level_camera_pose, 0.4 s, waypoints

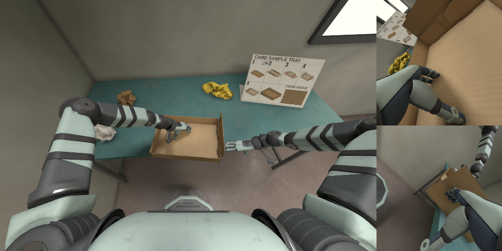R 240 633 265, -21 98 2, -97 -22 7, 81, tips 12 -31 89, 18 109 90, 3 109 92, -10 110 88. L -38 653 394, 2 100 1, -89 2 -46, 81, tips 16 13 102, 17 -87 105, 4 -95 103, -10 -90 103. Base. Head 0 55. Camera 1464, 0 82 57, 100 0 0
R560658316479598502403478507081t500500500i500500500m500500500r500500500 L491663348502600501411502454081t500500500i500500500m500500500r500500500 B500500500 E500500

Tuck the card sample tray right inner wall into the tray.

R554648317484599501402484508080t500512509i500483513m500484512r500483513 L489667348500600500411500454076t497494502i501500500m499506502
